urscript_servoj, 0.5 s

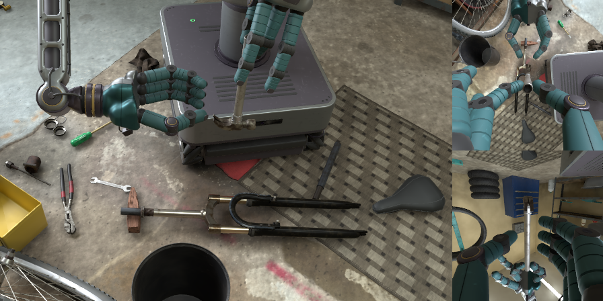R joints 85 114 67 58 142 -88 -36, 478 -253 506, 10 99 -8, -99 10 -1, 47, tips 0 -39 232, 37 37 235, 0 37 235, -37 37 234. L joints -49 63 -34 120 84 31 -58, 492 -135 703, -3 -33 -94, -100 10 0, 16, tips 0 24 231, 37 -125 231, 0 -20 234, -37 -124 232. Torso joints 21. Camera 1372 -420 1402, -62 18 -76, 20 98 7
servoj([1.4919, 1.9972, 1.1697, 1.0076, 2.4709, -1.5292, -0.6360]) # right
rq_move(195) # right
set_thumb([0.000, -0.039, 0.232]) # right
set_index([0.037, 0.037, 0.235]) # right
set_middle([0.000, 0.037, 0.235]) # right
set_ring([-0.037, 0.037, 0.234]) # right
servoj([-0.8480, 1.0969, -0.5939, 2.1017, 1.4710, 0.5332, -1.0171]) # left
rq_move(235) # left
set_thumb([0.000, 0.024, 0.231]) # left
set_index([0.037, -0.125, 0.231]) # left
set_middle([0.000, -0.020, 0.234]) # left
set_ring([-0.037, -0.124, 0.232]) # left
set_torso([0.021])

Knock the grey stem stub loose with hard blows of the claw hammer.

servoj([1.4734, 2.0356, 1.1825, 0.9642, 2.5060, -1.5817, -0.6530]) # right
set_thumb([0.000, -0.039, 0.231]) # right
set_index([0.037, 0.036, 0.235]) # right
set_middle([0.000, 0.036, 0.235]) # right
set_ring([-0.037, 0.036, 0.234]) # right
servoj([-0.8713, 1.0833, -0.6039, 2.0896, 1.4273, 0.5442, -0.9564]) # left
rq_move(254) # left
set_thumb([0.000, 0.006, 0.224]) # left
set_middle([0.000, 0.007, 0.222]) # left
